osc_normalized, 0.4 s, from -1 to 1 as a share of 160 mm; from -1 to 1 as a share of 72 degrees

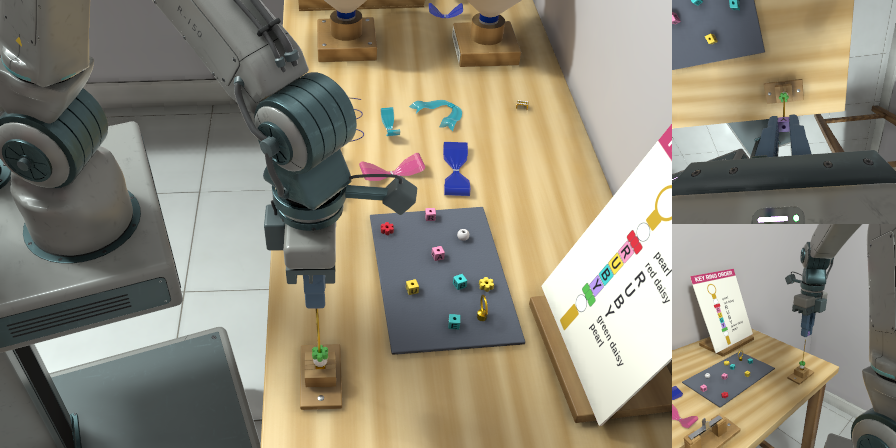R 306 -351 167, 0 0 -100, -32 -95 0, 13. Camera 166 -871 798, 21 68 -70, 95 -32 -2

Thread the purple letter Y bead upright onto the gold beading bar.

[-0.003, -0.001, -0.106, 0.000, 0.000, 0.000, 1.00]
